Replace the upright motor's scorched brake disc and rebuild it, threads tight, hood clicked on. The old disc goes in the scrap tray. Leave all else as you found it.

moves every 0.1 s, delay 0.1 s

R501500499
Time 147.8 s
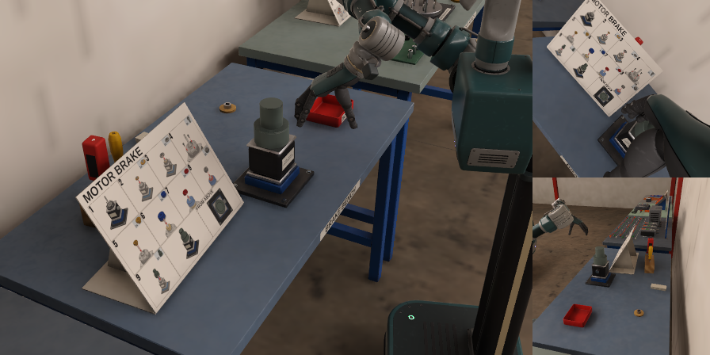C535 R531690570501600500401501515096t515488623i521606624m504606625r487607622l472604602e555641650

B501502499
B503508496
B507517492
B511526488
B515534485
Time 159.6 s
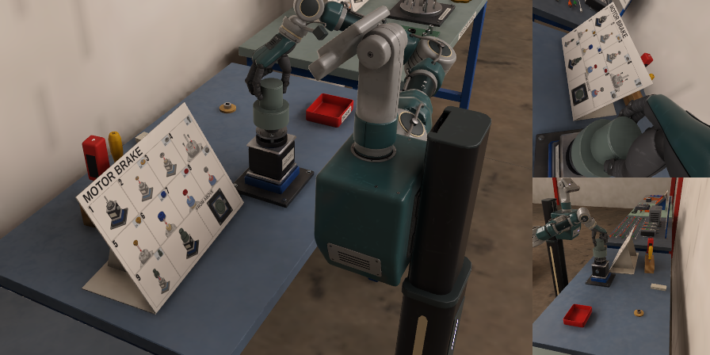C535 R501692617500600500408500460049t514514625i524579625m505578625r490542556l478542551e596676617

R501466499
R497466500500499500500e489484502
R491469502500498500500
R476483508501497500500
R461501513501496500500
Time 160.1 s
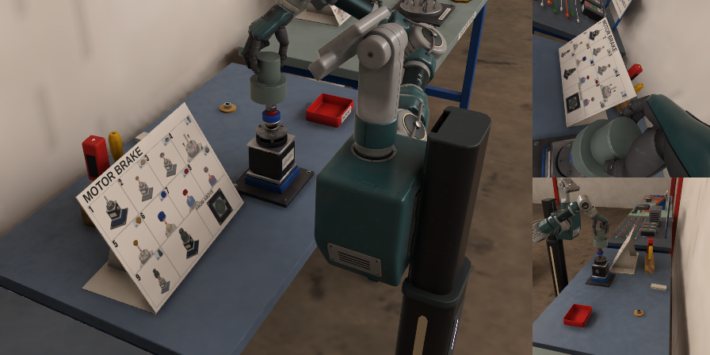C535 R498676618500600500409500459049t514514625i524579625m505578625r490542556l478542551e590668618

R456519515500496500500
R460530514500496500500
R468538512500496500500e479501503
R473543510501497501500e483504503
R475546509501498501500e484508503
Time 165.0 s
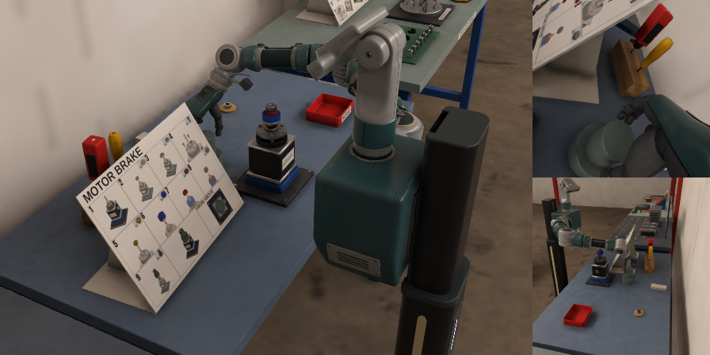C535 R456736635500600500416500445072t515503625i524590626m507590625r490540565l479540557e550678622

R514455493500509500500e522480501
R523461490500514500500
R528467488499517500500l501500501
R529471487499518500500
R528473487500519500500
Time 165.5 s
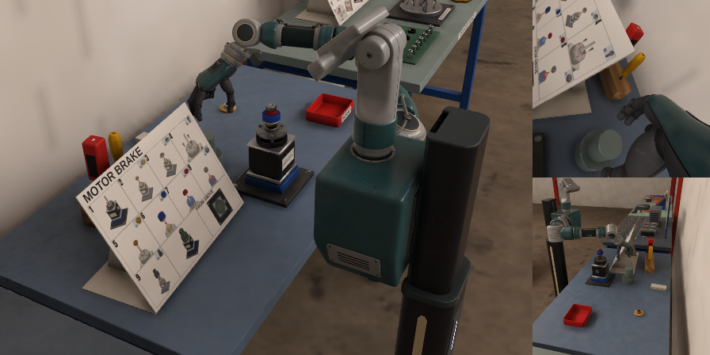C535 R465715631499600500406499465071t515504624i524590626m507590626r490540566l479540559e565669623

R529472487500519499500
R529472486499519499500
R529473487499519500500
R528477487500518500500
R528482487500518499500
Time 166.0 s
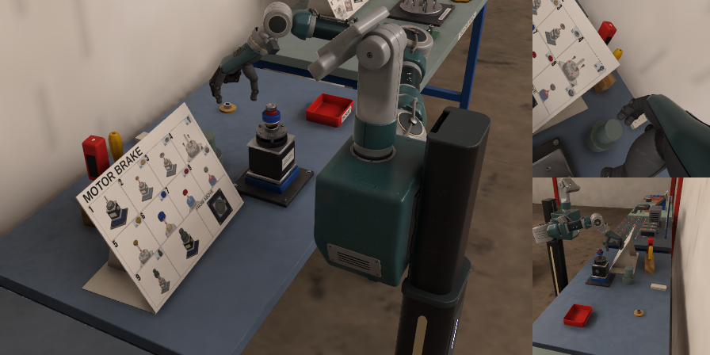C535 R480701625499600500400499499071t515504624i524590626m507590626r490540566l479540559e583670620

R528489487499519499500
R528494487499519500500
R528499488500518500500
R525502489500516499500
R519504491500512499500
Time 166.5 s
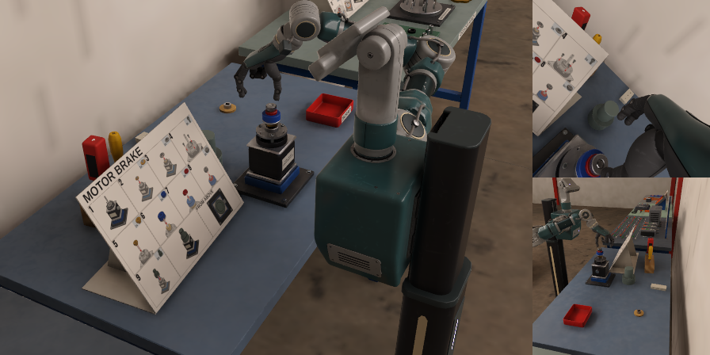C535 R495697619499600500405499532071t515504624i524590626m507590626r490540566l479540559e596675617

R513503493500508500500
R507501496500505500500
hold
hold
hold
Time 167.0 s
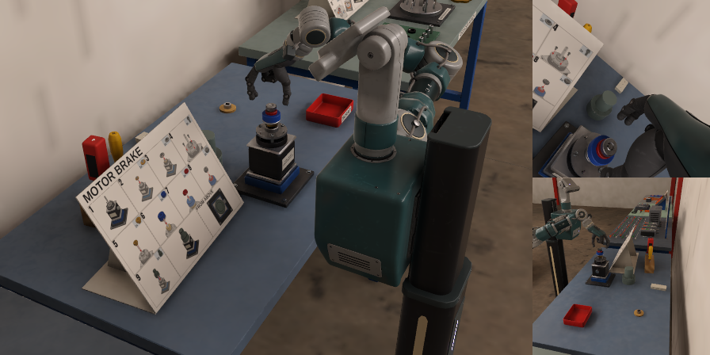C535 R500698617500600500409499542071t515504624i524590626m507590626r490540566l479540559e600678615

R502503498t500504500i500498500m500497500
R503506497t500509500i500493500m500492500
R503507497t500513500i500489500m500488500
R502506497t500512500i500489500m500488500
R502506497t500510500i500489500m500493500
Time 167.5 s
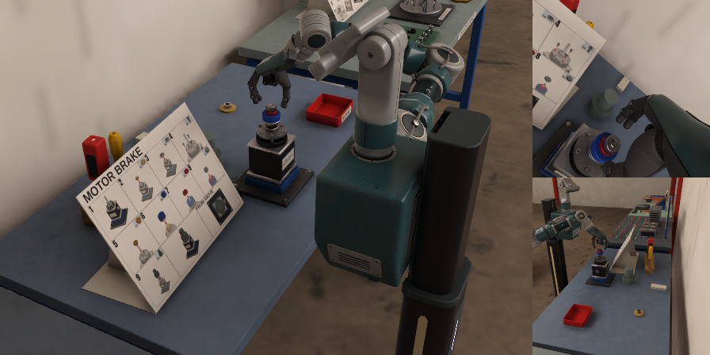C535 R501701617500600500409500542051t515514624i524581626m507580626r490540566l479540559e601679615

R502506497t500502500i500495500m500494500
R502504498t500502500i500496500
Rt500502499i500497499m500497499
Rt501515497i499491498m499493497r500500498l500500498
R500499498t500499500i500499500m500499500r500501500l500499500
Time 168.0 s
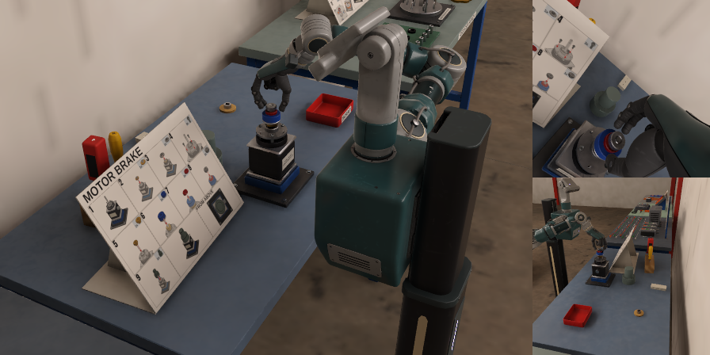C535 R501703616500600500409500542035t515521624i524571625m507572625r490540566l479540559e602680614

Rt501507499i500496499m500496499r500500499l500500499
Rt500498502i500499501m500498502r500500501l500500501
Rt500501501i500497501m500496501l500500501
Rt499501501i500498501m500497501
Rt500504500i500495500m500495500
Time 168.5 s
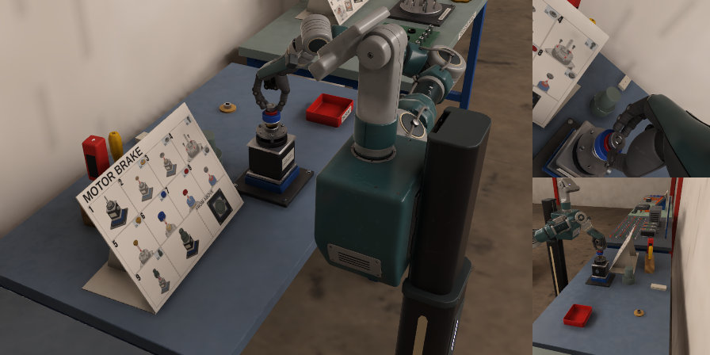C535 R501703616500600500409500542025t515526624i523567626m506566626r490540566l479539559e602680614

Rt500505500i500494500m500499500
Rt500505500i500499500
Rt501510497i499495498m500494497r500500499l500500499
Rt502522492i498488496m499487495r500500497l500500498
Rt504533485i497481493m499481491l501500497
Rt504533485r500500497
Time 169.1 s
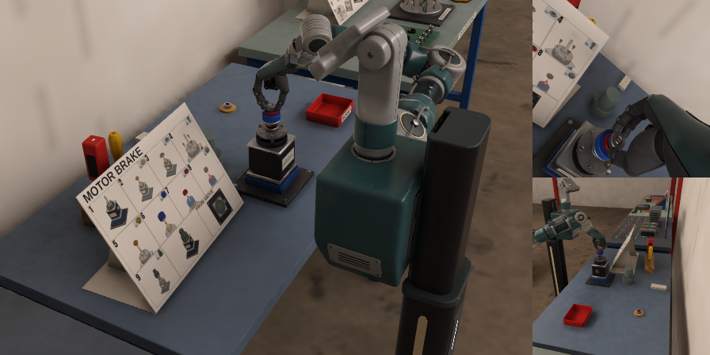C535 R501703616500600500409500542019t515531624i524564626m506564625r490540565l479539559e602680614

Rt504533485i497481493m500482492r500500497l501501497
Rr500500497
Rm499482492r500500497l500500498
Rt503527490i498485495m498485494r500500497l500500498
Rt503523491i498486495m499487494l500500498
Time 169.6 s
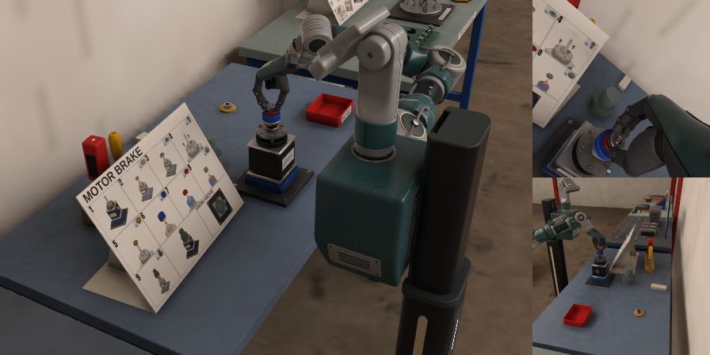C535 R501703616500600500409500542017t515531624i523563625m507564625r490540560l479540555e602680614

Rm500487495r500501497l500501498
R501499499500489500500l500501498
R501499498500471500500
R501499498500457500500t502524491r499501499l500501499
R501499498500452500500t502527489i498484494m500486493
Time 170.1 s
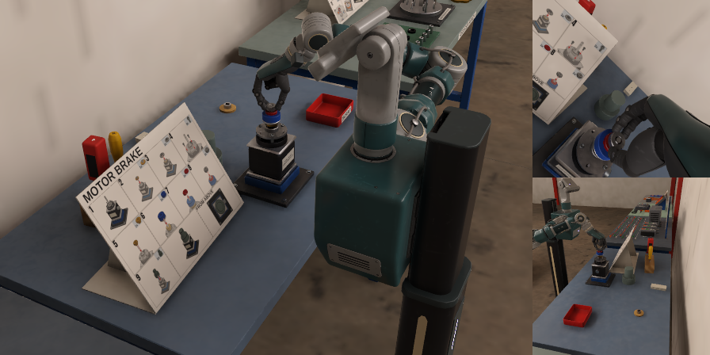C535 R501703617500600500403500524017t516531624i524564625m506563625r490541557l478541551e603681614

R500499498500451500500t503530487i497482494m499484493r499502499
R500499497500451500500t503533485i497481493m499482492
R501499497501452500500
R501499498501452501500e471479509
R501499497500462500500t504534485
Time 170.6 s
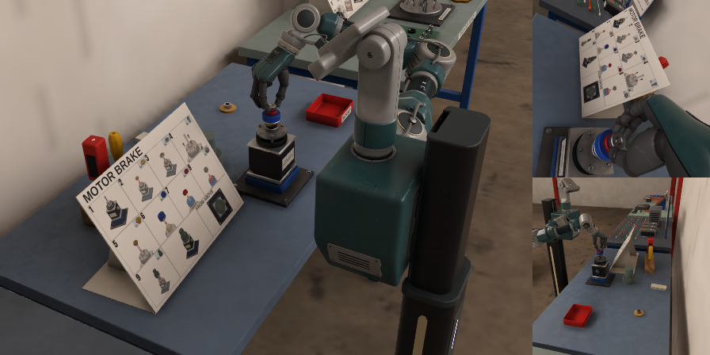C535 R501703617500600500419500442016t515531624i524563625m505562625r490543556l478542551e595677617

R501499497500481500500
R501499497
hold
R501499498500500500500
hold
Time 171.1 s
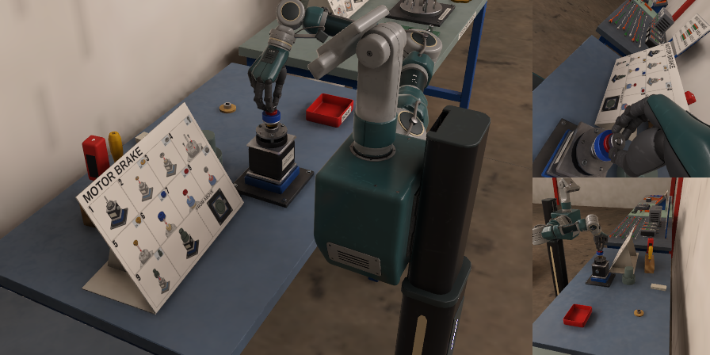C535 R501703617500600500443499418016t515530624i524562625m505562625r490543556l478542551e589672619

hold
Rt502519494i498491497m501492497
Rt500501500i500499500m500499500
Rt500499500i500501500m500501500
Rt500499500i500502500m499501500
Rt500499499i500502499m500502499
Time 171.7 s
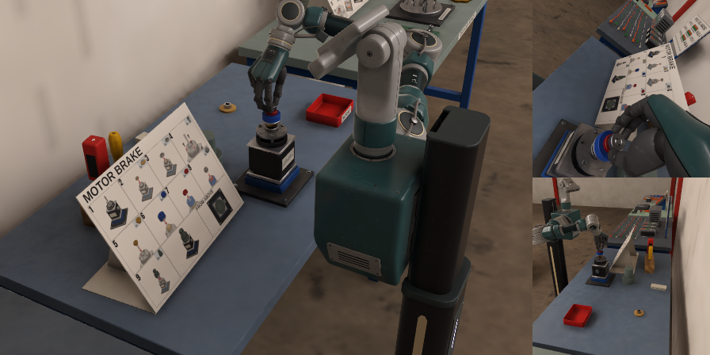C535 R501703616500600499444499417020t514528625i524563626m505563626r490543556l478542551e589672619

Rt501499500i500503500m500502500
Rt501493499i500508500m501509499r500499504l500499503
Rt501488500i500513501m501513500
Rt500485500i500516500m501516500r501497504l501498506
Rt500487500i500513500m501513500r500499505
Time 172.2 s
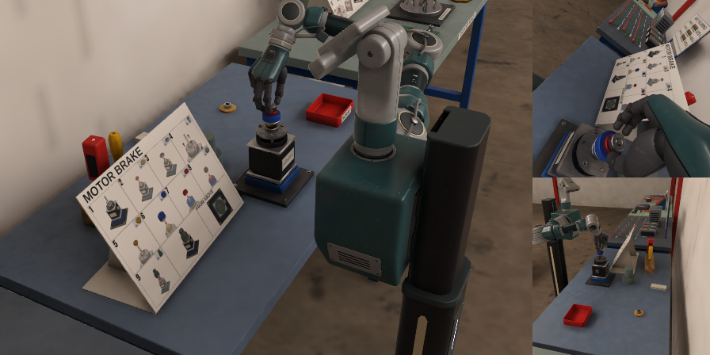C535 R501703616500600499444499417036t515521624i524572625m505573625r490542559l478541553e589672619

Rt500492500r500499505l500500503
Rr500500504l500500502
Rl500500502
Ri500501500r500500502
Rr500500501
hold
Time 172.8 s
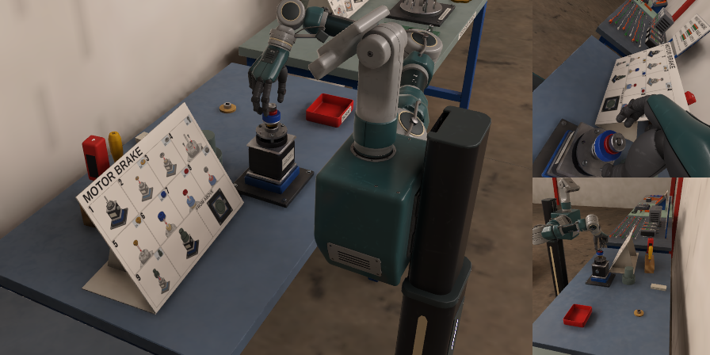C535 R501703616500600499443499418062t515508624i524585625m506585625r490540566l478539559e589672619

hold
R494500490
R487500483
R483500485
R484499491
R486499492500500500500
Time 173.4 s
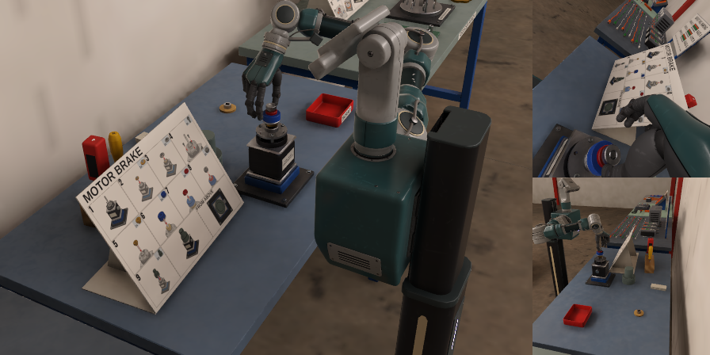C535 R497703612500600500443500418065t516505624i524585625m506585625r490540566l478539559e586670620

R488499488t499507501
R494499484t500510501
R500499483t503511501
R507499485t507511501
R512499489t509507500
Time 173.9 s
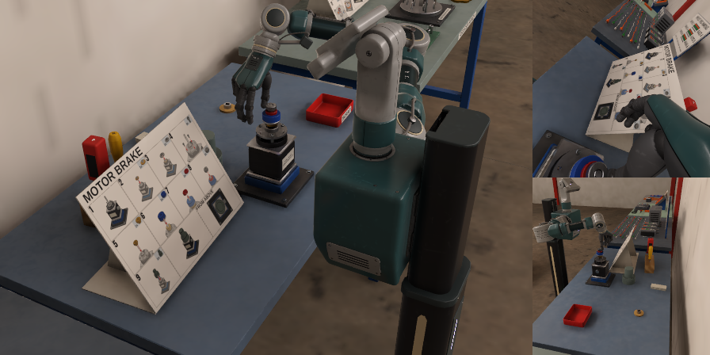C535 R492703607500600500444500417063t508507624i524585625m506585625r490540566l478539559e582669621

R515500496t508502500
R514500502t505499500
R510500507t501495500
R506499510t499494500
R500499512t497492500
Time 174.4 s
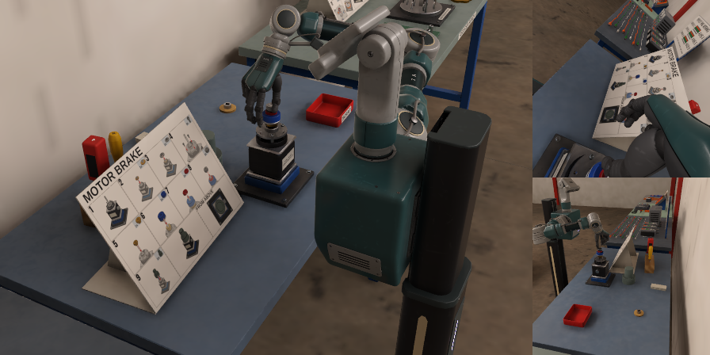C535 R498703606500600499443500418055t520516624i524585625m506585625r490540566l478539559e588671619

R495500512t494491500e496493500
R489500509t492491500e492492501
R486499504t489495500
R485499497t488500500
R487498490t490506500
